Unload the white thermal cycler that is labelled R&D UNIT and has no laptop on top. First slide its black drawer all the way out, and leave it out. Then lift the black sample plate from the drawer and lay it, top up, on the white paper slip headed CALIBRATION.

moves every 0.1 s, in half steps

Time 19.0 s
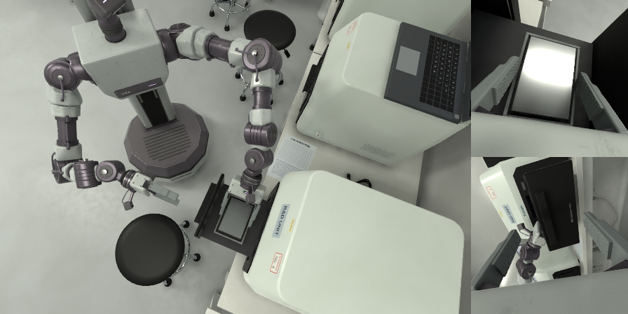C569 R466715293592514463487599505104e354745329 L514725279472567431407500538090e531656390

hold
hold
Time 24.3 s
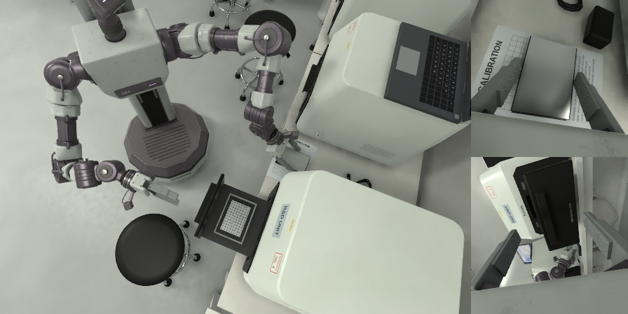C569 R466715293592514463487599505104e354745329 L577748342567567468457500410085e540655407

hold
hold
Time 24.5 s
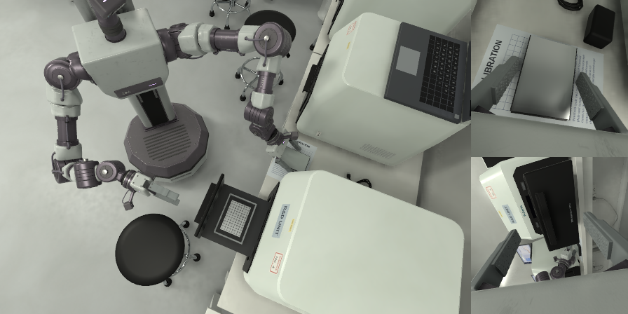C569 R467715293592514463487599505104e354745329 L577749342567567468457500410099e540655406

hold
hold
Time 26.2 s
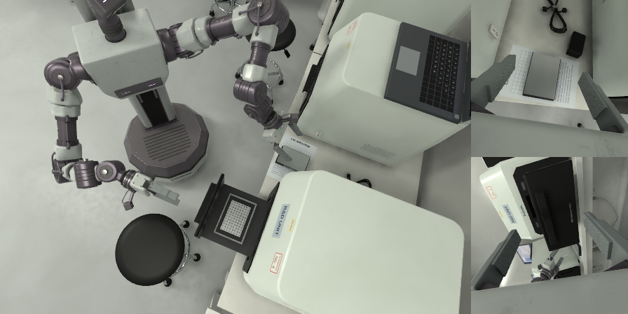C569 R466715293592514463487599505104e354745329 L570722345567567468457500410104e534639416

hold
hold
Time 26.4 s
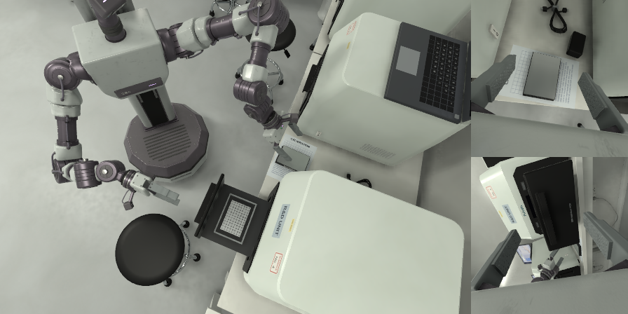C569 R466715293592514463487599505104e354745329 L570722345567567468457500410104e534639416

hold
L496498502
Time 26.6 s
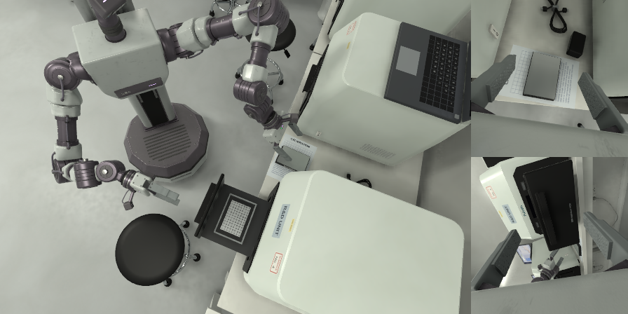C569 R466715293592514463487599505104e354745329 L570722345567567468457500410104e534639416

hold
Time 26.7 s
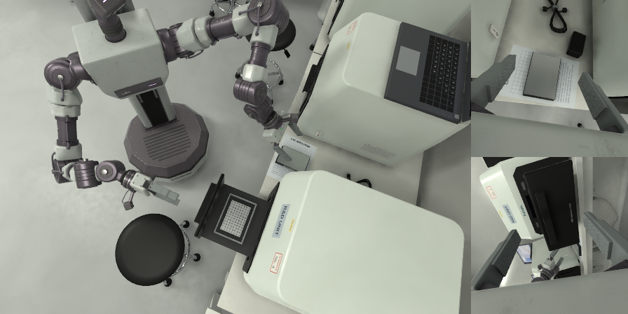C569 R466715293592514463487599505104e354745329 L570722345567567468457500410104e534639416

hold
L498498501
done
